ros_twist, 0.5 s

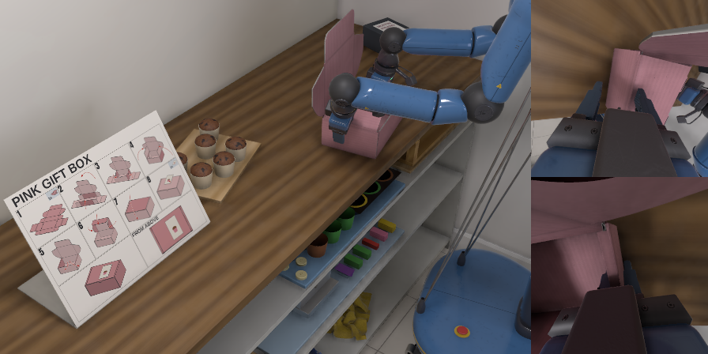R 491 -71 21, 15 0 -99, -3 -100 0, 18. L 500 199 96, 14 -54 -83, -3 -84 54, 60. Base. Camera 38 1744 1105, 33 -74 -59, -91 -41 0

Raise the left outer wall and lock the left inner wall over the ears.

right_twist: {linear: {x: 0.000, y: 0.000, z: 0.000}, angular: {x: 0.00, y: 0.00, z: 0.00}}
right_gripper: {position: 0.018}
left_twist: {linear: {x: -0.004, y: -0.096, z: -0.012}, angular: {x: 0.58, y: -0.03, z: -0.01}}
left_gripper: {position: 0.052}
cmd_vel: {linear: {x: 0.000, y: 0.000}, angular: {z: 0.000}}
